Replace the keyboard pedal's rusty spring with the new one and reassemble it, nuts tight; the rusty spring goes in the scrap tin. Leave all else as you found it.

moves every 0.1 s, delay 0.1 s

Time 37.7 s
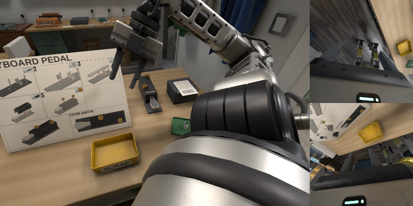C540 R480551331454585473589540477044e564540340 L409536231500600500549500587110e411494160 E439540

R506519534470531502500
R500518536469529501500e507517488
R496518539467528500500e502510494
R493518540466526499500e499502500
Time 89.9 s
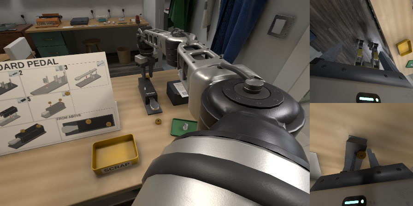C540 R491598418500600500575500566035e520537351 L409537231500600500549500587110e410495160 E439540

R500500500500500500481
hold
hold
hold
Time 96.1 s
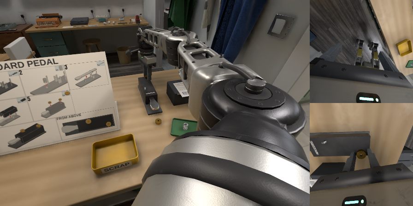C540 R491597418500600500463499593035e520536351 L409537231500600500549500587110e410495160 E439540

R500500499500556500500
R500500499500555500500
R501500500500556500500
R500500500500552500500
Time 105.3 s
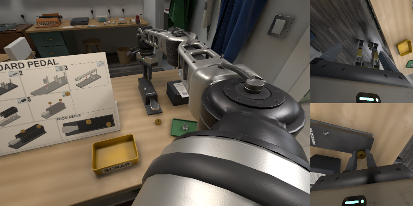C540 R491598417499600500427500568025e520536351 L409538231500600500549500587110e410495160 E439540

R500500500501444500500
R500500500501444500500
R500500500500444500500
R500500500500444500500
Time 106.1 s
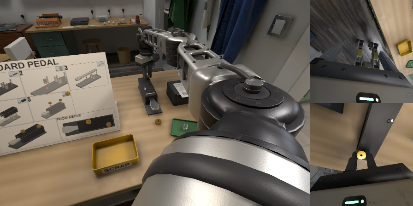C540 R491598418500600500438500421025e520537351 L409538231500600500549500587110e410495160 E439540

R500500500500444500500
R500500500500444500500
R500500500500444500500
R500500500500444500500
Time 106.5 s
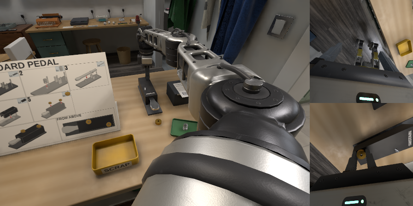C540 R491598418500600500526500404025e519537351 L409538231500600500549500587110e410495160 E439540

R500500500500444500500
R500500500500444500500
R500500500500444500500
R500500500500444500500
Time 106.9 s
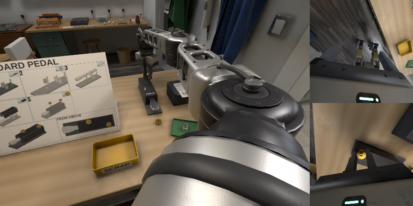C540 R491598418500600500584500445025e519537351 L409538231500600500549500587110e410495160 E439540

R500500500500444500500
R500500500500448501510
R500500500500467500500
R500500500500488500500
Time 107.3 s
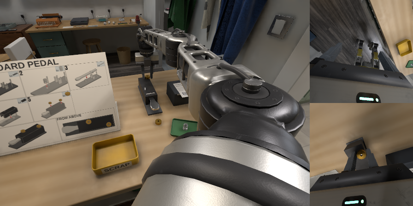C540 R491598418500600500598500519035e520537351 L409538231500600500549500587110e410495160 E439540

hold
R500500500500504500500
R500500500500523500500
R500500500500543500500
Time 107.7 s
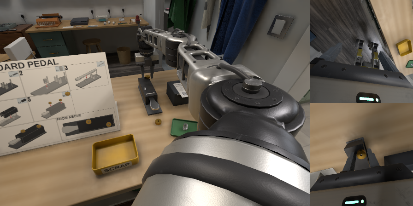C540 R491598418500600500600500510035e519537351 L409538231500600500549500587110e410495160 E439540

R500500500500552500500
R500500500500554500500
R500500500500554500500
R501500500500554500500
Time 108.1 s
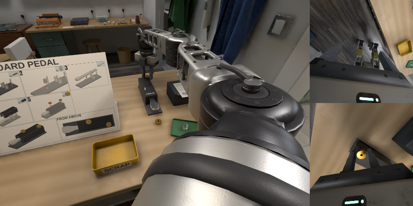C540 R491598418500600500583500444035e519537351 L409538231500600500549500587110e410495160 E439540

R501500500500554500500
R500500500500555500500
R500500500500555500500
R500500500500554500500
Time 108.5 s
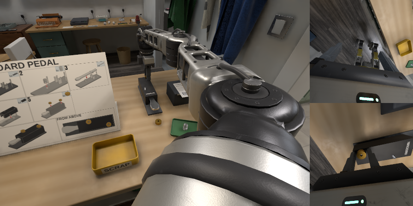C540 R491598418500600500517500402035e520537351 L409538231500600500549500587110e410495160 E439540

R500500500500554500500e500496501
R500500500500554500500
R500499500500554500500
R500499500500554500500
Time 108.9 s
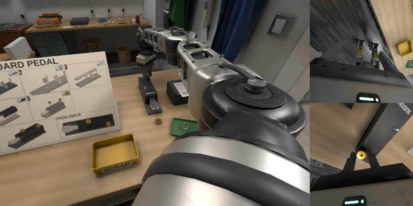C540 R492597418500600500441500419035e520536351 L409537231500600500549500587110e410495160 E439540

R500500500500555500500
R499500500500555500500
R500500500500554500500
R500500500500554500500
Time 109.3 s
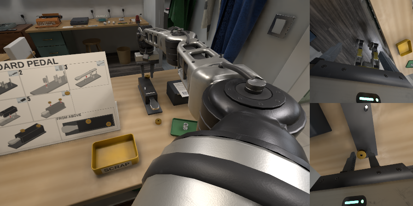C540 R491597418500600500401500487035e520536351 L409537231500600500549500587110e410495160 E439540

R500500500500554500500
R500500500500554500500
R500500500500554500500
R500500500500551500500
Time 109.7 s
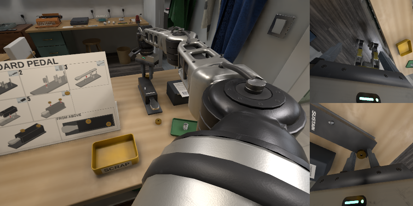C540 R491597418500600500421500562035e520536351 L409537231500600500549500587110e410495160 E439540

R500500500500532500500
R500500500500512500500
hold
R500500500500500500481
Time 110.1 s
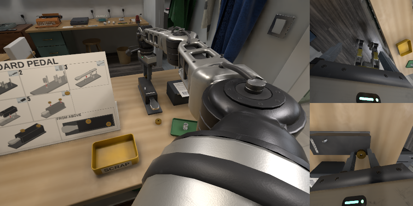C540 R491597418500600500451500587035e520536351 L409537231500600500549500587110e410495160 E439540

hold
hold
hold
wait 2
R500500500500477500500
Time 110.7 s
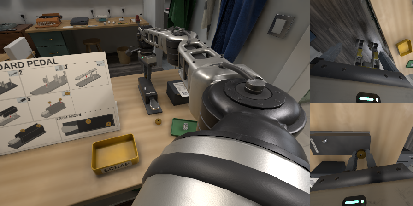C540 R491597418500600500451500587025e520536351 L409537231500600500549500587110e410495160 E439540

R500500500500455500500
R500500500500446500500
R500500500500446500500
R500500500500446500500
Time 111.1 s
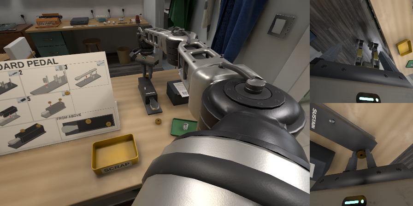C540 R491597418500600500409500542025e520536351 L409537231500600500549500587110e410495160 E439540

R500500500500446500500
R500500500500445500500
R500500500500445500500
R500500500500446500500
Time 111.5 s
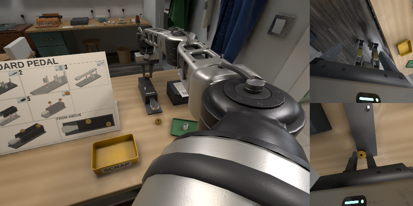C540 R491597418500600500407500464025e519536351 L409537231500600500549500587110e410495160 E439540

R500500500500446500500
R500500500500446500500
R500500500500446500500
R500500500500445500500
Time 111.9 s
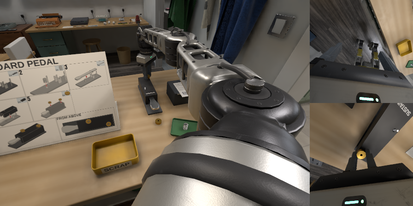C540 R491597418500600500461500408025e519536351 L409537231500600500549500587110e410495160 E439540

R500500500500445500500
R500500500500446500500
R500500500500446501500
R500500500500446501500
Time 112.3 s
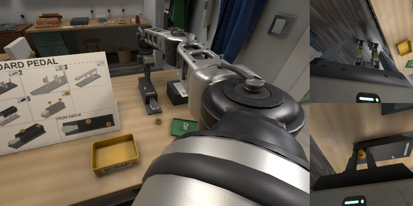C540 R491597418500600500549500413025e519536351 L409537231500600500549500587110e410495160 E439540

R500500500500446500500
R500500500501445500500
R500500500501445500500
R501500500500446500500
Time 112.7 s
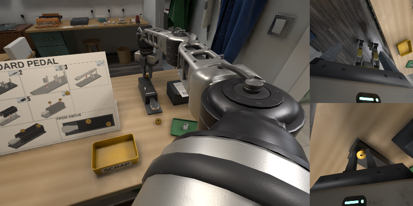C540 R491597418500600501597500475025e521537351 L409537231500600500549500587110e410495160 E439540

R500500500500450500500
R500498500500468500500
R500497501500488500500
hold
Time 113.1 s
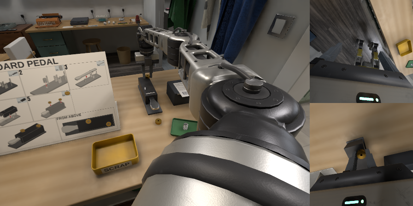C540 R492596418500600500597500523025e521536351 L409537231500600500549500587110e410495160 E439540

hold
hold
R502488499500501500500
R506477498500503500500
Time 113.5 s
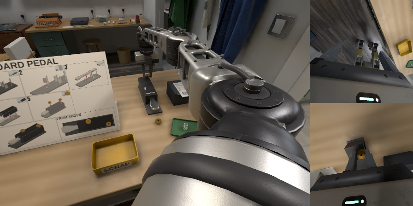C540 R491596418500600500597500523025e520536351 L409537231500600500549500587110e410495160 E439540

R521477494500510500500e533486501 Le500500500
R533486490499516500500
R533507490499516500500
R524526493500511500500
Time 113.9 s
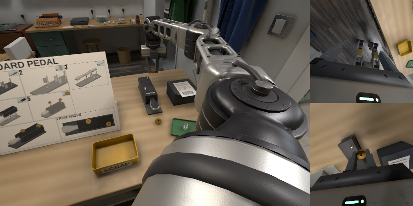C540 R501588415500600500600500507025e533532351 L409537231500600500549500587110e410495160 E439540

R512538497500506500500
R504540499
R500537500
R500531500
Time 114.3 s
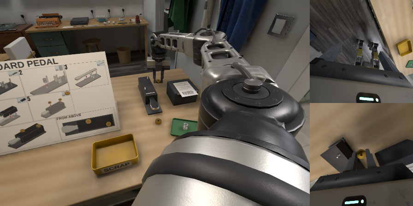C540 R506604413500600500600500499025e539536350 L409537231500600500549500587110e410495160 E439540

R500522500
R499514500
R500506500
hold
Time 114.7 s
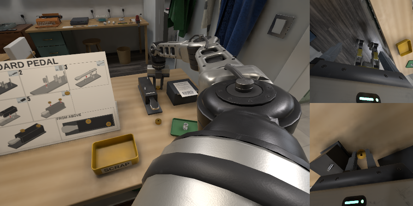C540 R506612413500600500600500499025e536539351 L409537231500600500549500587110e410495160 E439540

hold
R500500500500500500511
hold
hold
hold
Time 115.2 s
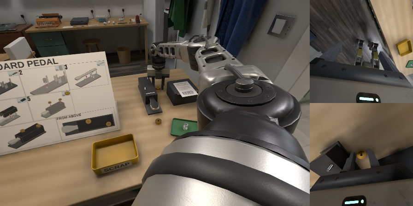C540 R506612413500600500600500499036e536539351 L409537231500600500549500587110e410495160 E439540

R500494500
R500483500
R500471500
R500461500
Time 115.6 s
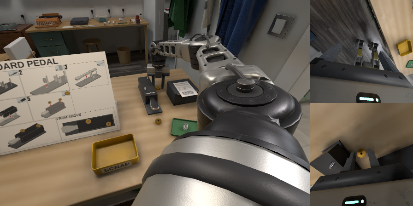C540 R506609413500600500600500499036e537538351 L409537231500600500549500587110e410495160 E439540

R494459495500497500500
R485463487500491500500
R475474479500486500500
R469489473500482499500
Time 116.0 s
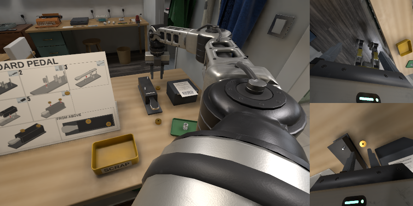C540 R503593411499600501600501505036e542533350 L409537231500600500549500587110e410495160 E439540

R472502476499484499540
R483511485499490500500
R493512494
R498507498
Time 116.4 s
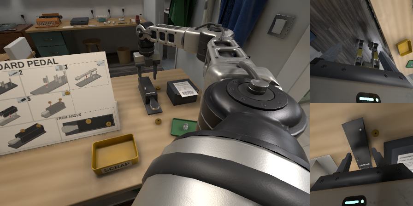C540 R492592402500600500597500526075e542533350 L409537231500600500549500587110e410495160 E439540

hold
R500500500500499500500
hold
R500500500
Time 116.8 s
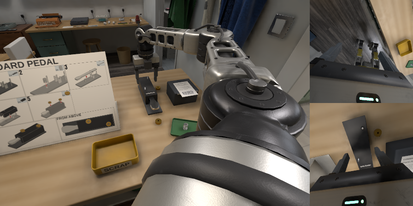C540 R491594401500600500596500527076e542534350 L409537231500600500549500587110e410495160 E439540

hold
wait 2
R500508500
R500516500
R500520500
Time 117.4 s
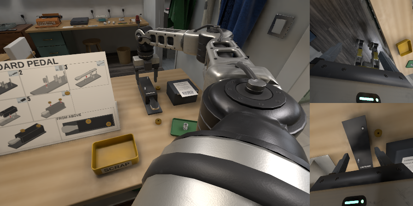C540 R491597403500600500596500528076e541535352 L409538232500600500548500588110e411496161 E439540

R500520500
R500517500
R500513500
R500507500
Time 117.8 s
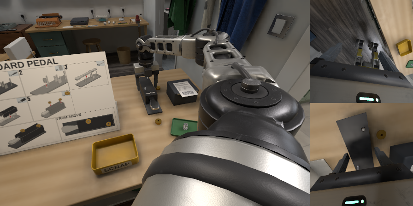C540 R491604401500600500596500527076e541536350 L409537231500600500549500587110e410495160 E439540

hold
hold
R500500500500500500471
hold
hold
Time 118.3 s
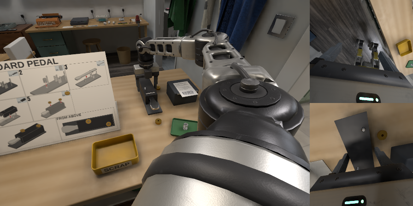C540 R491605401500600500596500527058e540536350 L409537231500600500549500587110e410495160 E439540

hold
hold
hold
R500489500
R500477500
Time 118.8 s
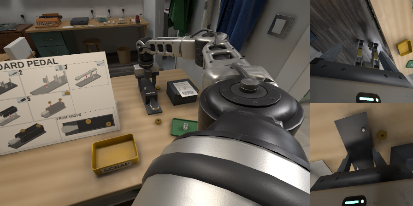C540 R491604401500600500596500527057e540536350 L409537231500600500549500587110e410495160 E439540

R500466500e504489499 Le500500500
R498460500
R488464497
R475473494
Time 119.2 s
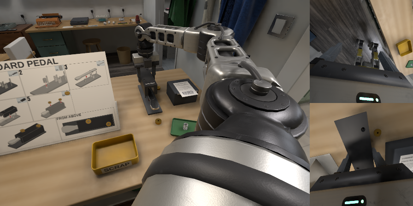C540 R491590401500600500596500527057e542533350 L409537231500600500549500587110e410495160 E439540

R463486491
R456496490
R458510490
R466521492
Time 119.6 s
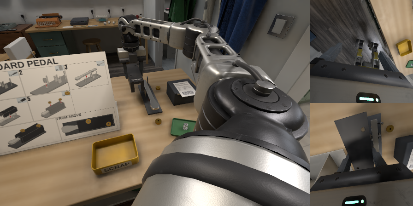C540 R474585397500600500596500527057e532531351 L409537231500600500549500587110e410495160 E439540

R480531495
R493536498
R499535500
R500529500
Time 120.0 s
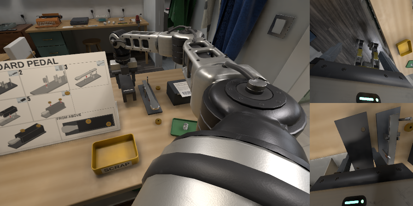C540 R467599396500600500596500527057e524535352 L409537231500600500549500587110e410495160 E439540

R500520500
R500512500
R500506500
hold
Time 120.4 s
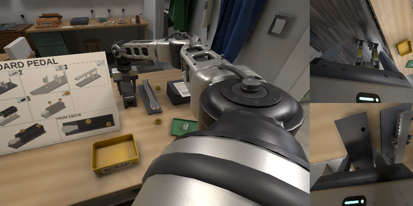C540 R467607396500600500596500527057e523538351 L409537231500600500549500587110e410495160 E439540

hold
R500500500500500500514
hold
hold
hold
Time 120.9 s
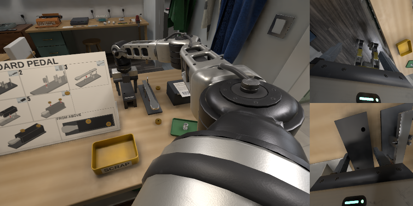C540 R467607396500600500596500527071e523538351 L409537231500600500549500587110e410495160 E439540

R501494500
R501482500
R504469499
R511461497
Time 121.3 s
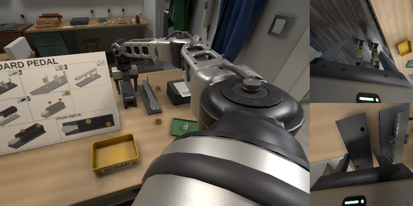C540 R467603396500600500596500527071e524537352 L409537231500600500549500587110e410495160 E439540

R525466494
R540481490
R549493487500500500462
R550499486
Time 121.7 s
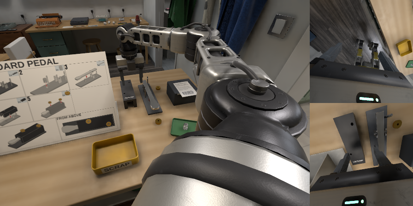C540 R480590392500600501596500527070e542533350 L409537231500600500549500587110e410495160 E439540

R541504488
R525512493
R511513497
hold
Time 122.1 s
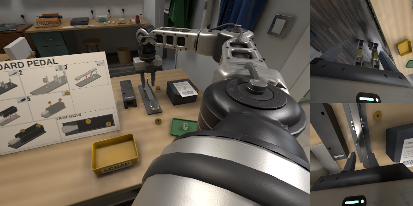C540 R494593390500600501596500528033e553534348 L409538232500600500548500588110e411496161 E439540

hold
R500500500
hold
hold
R500508500
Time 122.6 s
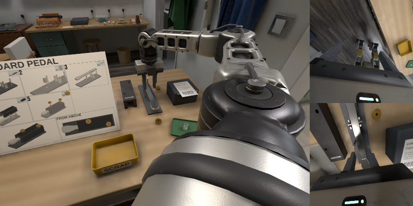C540 R495594388500600500596500527033e554533346 L409537231500600500549500587110e410495160 E439540

R500515500
R500519500
R500518500
R500516500
